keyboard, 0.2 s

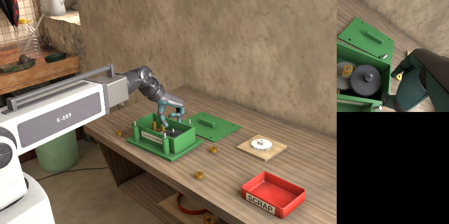R -30 614 1236, 0 100 0, 89 0 46, 18, tips 15 22 122, 15 74 123, 7 37 86, -9 31 78, -18 32 70. Base. Camera 743, -3 42 91, 100 7 0

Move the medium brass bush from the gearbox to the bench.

> a21 r1 w41
